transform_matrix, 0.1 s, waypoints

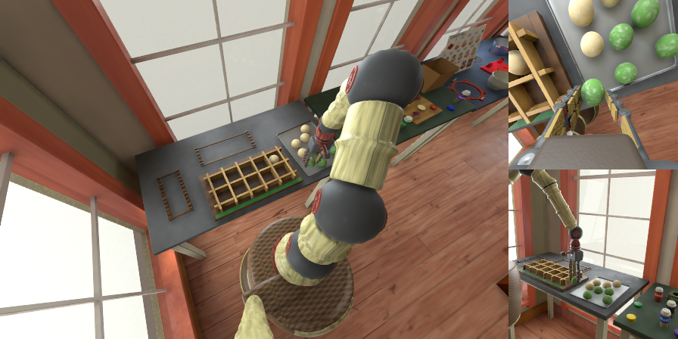R 405 -320 901, 0 0 -100, -26 -97 0, 51. Base. Camera 37 160 1727, 46 -20 -87, -39 -92 0
matrix: 0.966 -0.259 0.003 0.405 -0.259 -0.966 -0.005 -0.320 0.004 0.004 -1.000 0.901; gripper: 0.051
base: 0.000 0.000 0.000

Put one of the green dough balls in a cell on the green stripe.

matrix: 0.998 -0.068 -0.002 0.424 -0.068 -0.998 0.003 -0.225 -0.002 -0.002 -1.000 0.913
base: 0.001 -0.001 0.000
